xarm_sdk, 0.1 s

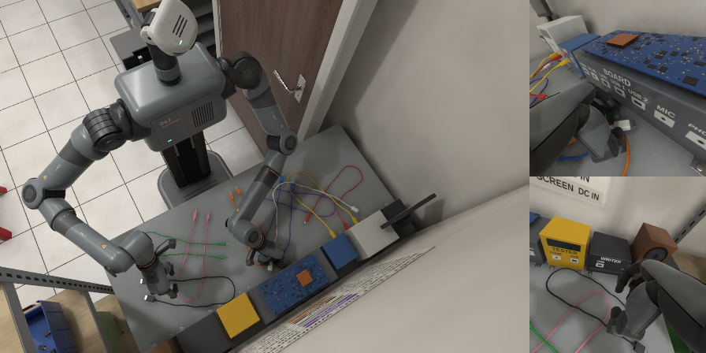R 486 -283 136, 2 26 -97, 91 -41 -9, 13, tips 17 26 108, 26 67 109, 6 44 75, -13 40 67. L 609 35 7, 30 -25 -92, -46 -88 8, 3, tips 17 -32 108, 25 -58 109, 6 -44 67, -13 -40 59. Base. Camera 674 -149 1342, -26 25 -93, 53 84 7
right.set_servo_cartesian([485.8, -282.5, 136.2, -174.7, -14.2, 64.4])
right.set_gripper_position(114)
right.move_thumb(17.4, 25.9, 108.1)
right.move_index(25.7, 66.5, 108.9)
right.move_middle(5.6, 44.0, 75.0)
right.move_ring(-13.1, 40.2, 67.1)
left.set_servo_cartesian([608.6, 35.0, 7.3, 174.8, -22.4, -25.8])
left.set_gripper_position(24)
left.move_thumb(16.8, -31.6, 108.2)
left.move_index(24.9, -57.7, 109.3)
left.move_middle(5.6, -43.8, 66.9)
left.move_ring(-13.3, -40.5, 58.8)
base.move(0.0, 0.0, 0.0)

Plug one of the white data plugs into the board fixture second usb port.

right.set_servo_cartesian([485.5, -282.5, 136.5, -174.8, -14.2, 64.4])
right.move_thumb(17.3, 25.8, 108.2)
right.move_index(25.6, 66.4, 109.3)
right.move_middle(5.6, 44.0, 75.1)
right.move_ring(-13.1, 40.2, 67.3)
left.set_servo_cartesian([589.4, 35.0, 13.5, 175.5, -22.8, -25.0])
left.set_gripper_position(0)
left.move_thumb(18.8, -45.6, 100.4)
left.move_index(23.9, -44.1, 100.6)
left.move_middle(5.6, -43.8, 63.9)
left.move_ring(-13.2, -40.9, 57.7)
base.move(0.1, 0.0, 0.0)
